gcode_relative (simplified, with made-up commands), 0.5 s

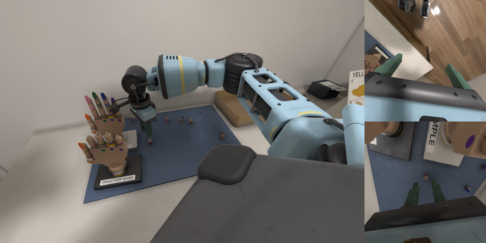R 541 -314 91, 0 0 -100, 98 -22 0, 30. L 322 173 366, 0 0 -100, 0 100 0, 110. Base. Head -52 40. Camera 176 -68 491, 47 -61 -64, -79 -61 0

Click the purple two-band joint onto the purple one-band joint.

T1 G91 G1 X-0.8 Y-4.9 Z-18.4 A0.0 B-0.1 C1.2 S30.4
